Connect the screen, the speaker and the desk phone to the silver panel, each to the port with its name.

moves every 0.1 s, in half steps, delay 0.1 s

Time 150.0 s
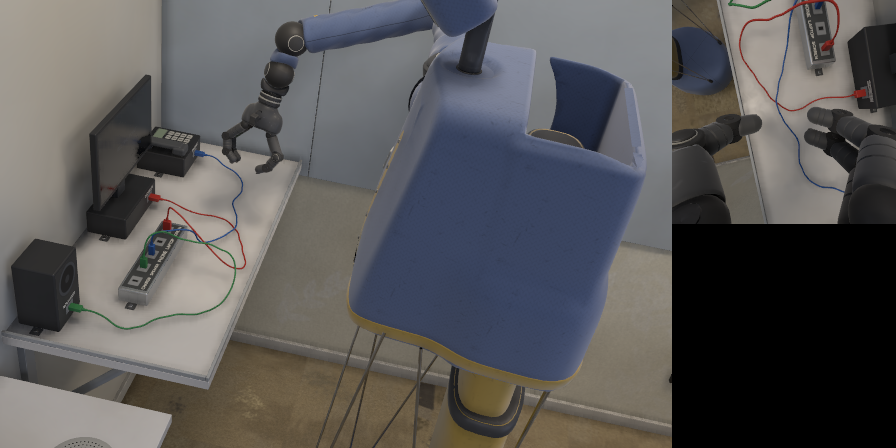C535 R476776702476593471410490542053t500461663i515537664m485537664e599665744

done
